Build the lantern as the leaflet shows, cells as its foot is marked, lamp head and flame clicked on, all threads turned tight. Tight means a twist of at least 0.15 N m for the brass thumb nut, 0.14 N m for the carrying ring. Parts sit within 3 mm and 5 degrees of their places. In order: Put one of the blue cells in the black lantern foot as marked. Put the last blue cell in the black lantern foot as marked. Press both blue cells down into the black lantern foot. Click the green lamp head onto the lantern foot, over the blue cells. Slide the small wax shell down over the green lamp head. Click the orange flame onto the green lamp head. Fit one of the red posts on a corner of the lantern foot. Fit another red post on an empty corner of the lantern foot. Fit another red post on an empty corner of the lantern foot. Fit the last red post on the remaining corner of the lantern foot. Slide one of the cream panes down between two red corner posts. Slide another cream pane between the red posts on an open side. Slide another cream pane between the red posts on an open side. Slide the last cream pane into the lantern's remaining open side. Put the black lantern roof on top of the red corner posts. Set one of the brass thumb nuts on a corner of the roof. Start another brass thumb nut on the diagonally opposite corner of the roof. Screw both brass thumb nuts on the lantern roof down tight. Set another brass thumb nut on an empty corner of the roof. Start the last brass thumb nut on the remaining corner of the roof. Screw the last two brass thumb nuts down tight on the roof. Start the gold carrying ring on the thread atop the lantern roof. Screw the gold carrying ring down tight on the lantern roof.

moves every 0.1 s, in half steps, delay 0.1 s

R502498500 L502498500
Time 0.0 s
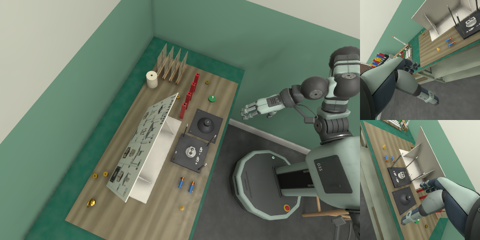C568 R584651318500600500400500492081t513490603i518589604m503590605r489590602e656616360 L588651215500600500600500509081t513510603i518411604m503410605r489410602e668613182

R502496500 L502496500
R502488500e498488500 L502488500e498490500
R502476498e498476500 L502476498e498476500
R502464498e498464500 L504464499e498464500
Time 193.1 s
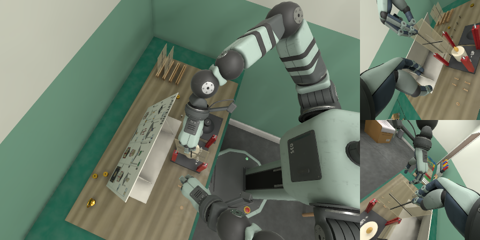C568 R518633282509599485461490408000t514533604i520542605m505542605r492537546e576583358 L521647252499600499569500427039t513486604i520434605m506434605r492466555e583565191

hold
hold
hold
hold
R502498500
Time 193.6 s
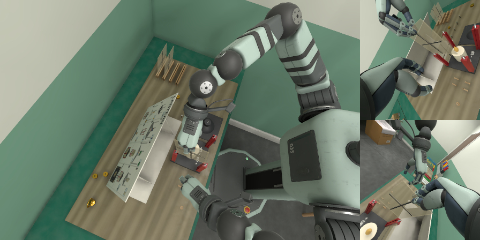C568 R518633282509598485462490408000t514533604i520542605m505542605r492537546e576583358 L521647252499600499569500427039t513486604i520434605m506434605r492466555e583565191

R502498500498498498500
R502498498497498495500
R502504498
R504508501500500498500
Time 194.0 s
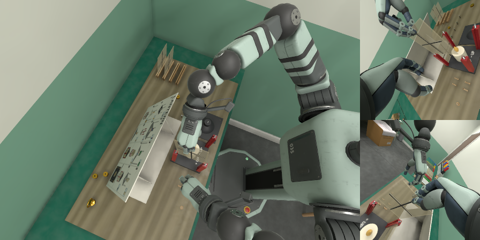C568 R518634282511598484462489408000t514533604i520542605m505542605r492537546e575584358 L521647252499600499569500427039t513486604i520434605m506434605r492466555e583565191

R504510501500500498500
R504510501
R502512500
R502510500
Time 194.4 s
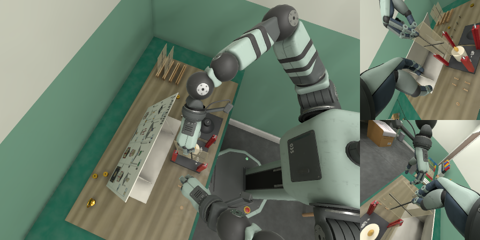C568 R518636282512598484462490408000t514533604i520542605m505542605r492537546e575584358 L521647252499600499569500427039t513486604i520434605m506434605r492466555e583565191

R502510500
R504510501
R502510500
R502510500
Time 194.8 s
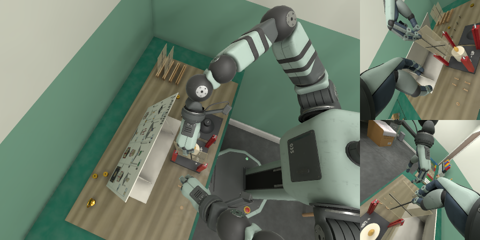C568 R518639282512598484462490408000t514533604i520542605m505542605r492537546e574585358 L521647252499600499569500427039t513486604i520434605m506434605r492466555e583565191

R502510500
R502508502
R497504503
R498500508
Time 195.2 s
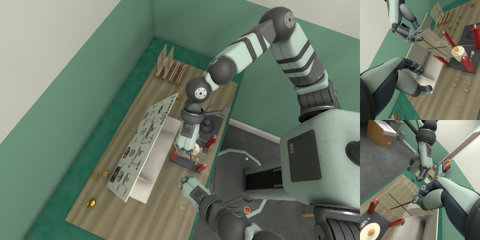C568 R518640282512598484462490408000t514533604i520542605m505542605r492537546e573586358 L521647252499600499569500427039t513486604i520434605m506434605r492466555e583565191

R502498509
R506498512
R508498512500500502500
R509500506501500504500
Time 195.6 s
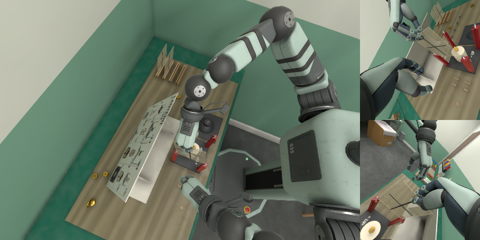C568 R518641284512598484462490408000t514533604i520542605m505542605r492537546e574586360 L521647252499600499569500427039t513486604i520434605m506434605r492466555e583565191

R509502498504500509500t508543467m497478483
R510504494506500512500
R512504492504500509500
R511504496503500507500
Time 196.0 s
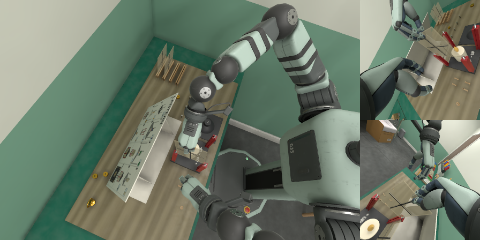C568 R520642283506599487463490408000t514533604i520542605m505542605r492537546e576585360 L521647252499600499569500427039t513486604i520434605m506434605r492466555e583565191

hold
hold
hold
hold
hold
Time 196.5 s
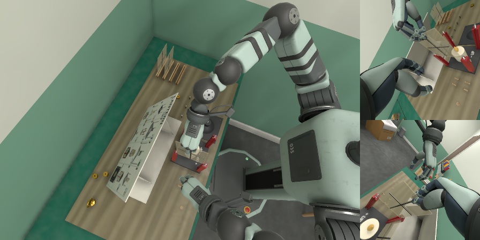C568 R520642283504599487463490408000t514533604i520542605m505542605r492537546e576584360 L521647252499600499569500427039t513486604i520434605m506434605r492466555e583565191

R502498498502502500500
R501500496504502501500
R503500495
R507502495503500503500
R509504498503500505500
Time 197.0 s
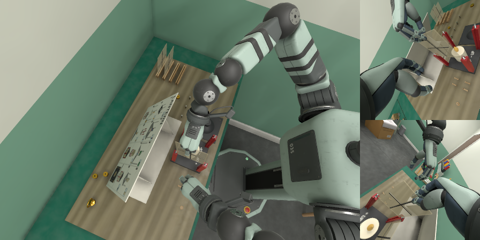C568 R520642282504599489462491408000t514533604i520542605m505542605r492537546e576583359 L521647252499600499569500427039t513486604i520434605m506434605r492466555e583565191

R509504498503500505500
R508506500501500504500
R509508498501500504500
R509508498501500504500
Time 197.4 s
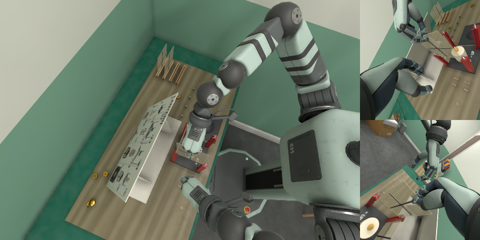C568 R521644282501600490463491408000t514533604i520542605m505542605r492537546e576583359 L521647252499600499569500427039t513486604i520434605m506434605r492466555e583565191

R509508498503500507500e497506503
R509508498503500507500
R511508498503500507500
R508504500
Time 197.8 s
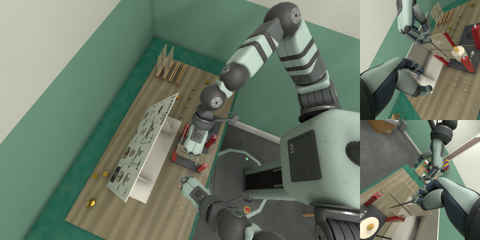C568 R522646281497600492463491408000t514533604i520542605m505542605r492537546e576584360 L521647252499600499569500427039t513486604i520434605m506434605r492466555e583565191

R506500499502500502500
hold
hold
R504512499502500502500
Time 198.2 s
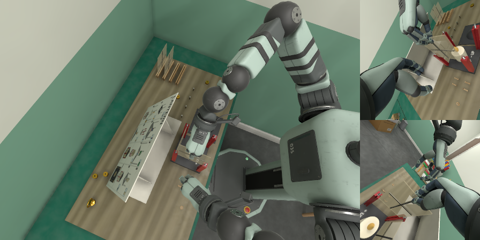C568 R523646281495600493463492407000t514533604i520542605m505542605r492537546e577583360 L521647252499600499569500427039t513486604i520434605m506434605r492466555e583565191

R506530499
R506548499502500502500
R504560501
R504566501500498502500t507542468
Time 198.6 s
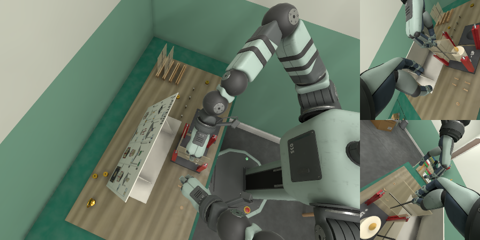C568 R524653281494600494463492407000t514533604i520542605m505542605r492537546e574586360 L521647252499600499569500427039t513486604i520434605m506434605r492466555e583565191

R504568501
R504570501
R502568500
R502560500
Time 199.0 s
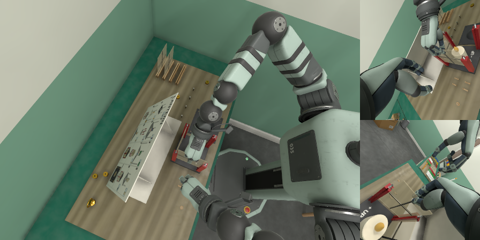C568 R524668281493600494464492407000t513533604i520542605m505542605r492537546e570593359 L521647252499600499569500427039t513486604i520434605m506434605r492466555e583565191

R502548500
R502534500e488528499
R502522500
hold
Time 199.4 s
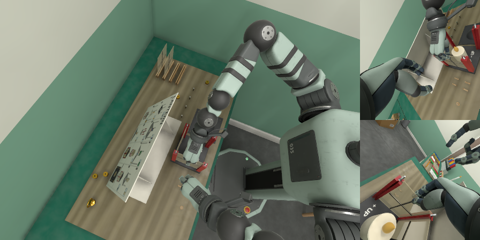C568 R524678281493600494464492407000t513533604i520542605m505542605r492537546e567599359 L521647252499600499569500427039t513486604i520434605m506434605r492466555e583565191

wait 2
R502500500t505535479i494482490m498483488
Rt501513495i498493497m499494496
Rt500499500i500501500m500501500
hold
